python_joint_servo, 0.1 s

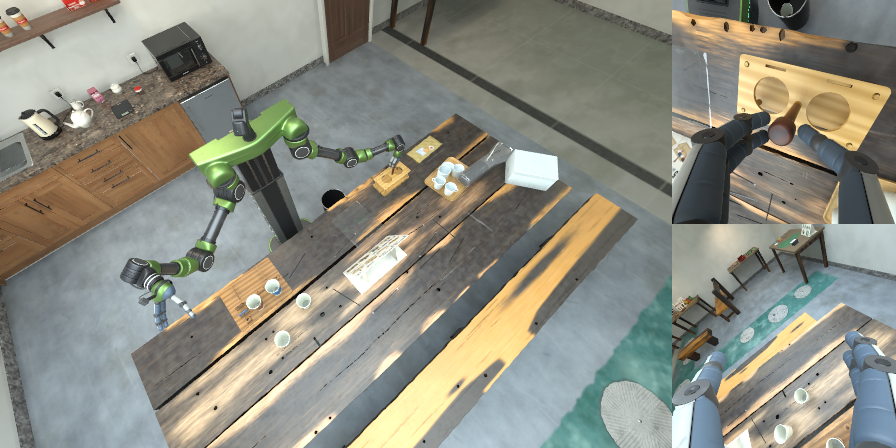R joints 58 72 87 78 -95 107, 578 -655 826, 84 -20 -51, -42 -83 -37, 126, tips 0 -75 146, 12 74 147, -12 74 147. L joints 71 45 50 -11 -73 -153, 285 829 208, 3 -27 -96, -12 95 -27, 30, tips 0 24 145, 12 -23 146, -12 -23 147. Torso joints 731. Base. Camera 1106 -255 1850, -39 25 -89, 63 77 -6
right.servo_j([1.016, 1.248, 1.518, 1.367, -1.655, 1.866])
right.gripper.move(0.126)
right.move_thumb(0.000, -0.075, 0.146)
right.move_index(0.012, 0.074, 0.147)
right.move_middle(-0.012, 0.074, 0.147)
left.servo_j([1.244, 0.778, 0.874, -0.188, -1.273, -2.667])
left.gripper.move(0.030)
left.move_thumb(0.000, 0.024, 0.145)
left.move_index(0.012, -0.023, 0.146)
left.move_middle(-0.012, -0.023, 0.147)
torso.move(0.731)
base.move(0.000, 0.000, 0.000)

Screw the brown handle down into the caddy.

left.servo_j([1.246, 0.779, 0.879, -0.312, -1.387, -2.254])
left.gripper.move(0.031)
left.move_thumb(0.000, 0.025, 0.146)
